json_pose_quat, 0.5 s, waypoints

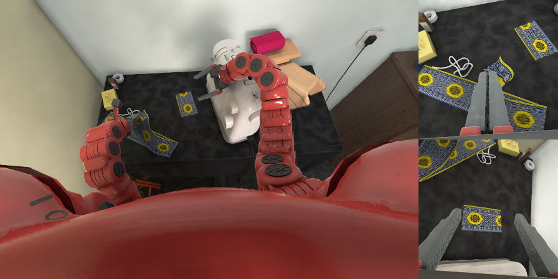R 651 5 214, 18 71 -68, 91 13 38, 80. L 547 267 183, 69 -7 -72, -10 -99 0, 2. Camera 142 -4 846, 39 -3 -92, -7 -100 0
{"right": {"position": [0.651, 0.005, 0.214], "rotation": [0.152, -0.545, -0.736, -0.372], "gripper": 0.080}, "left": {"position": [0.547, 0.267, 0.183], "rotation": [0.019, 0.926, -0.047, 0.374], "gripper": 0.002}}

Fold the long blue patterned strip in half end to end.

{"left": {"position": [0.604, 0.362, 0.155], "rotation": [-0.034, 0.924, 0.084, 0.372], "gripper": 0.000}}
